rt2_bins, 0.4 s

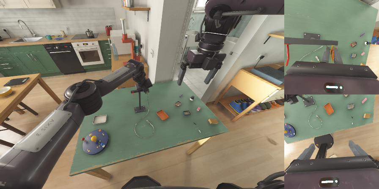R 448 -248 516, 0 0 -100, 0 -100 0, 110. L 687 -86 253, 30 -29 -91, 15 -93 35, 14. Camera 139 -8 755, 72 -5 -70, -7 -100 0

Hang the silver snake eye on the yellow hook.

0 128 128 128 128 128 128 0 126 128 127 128 128 128 255
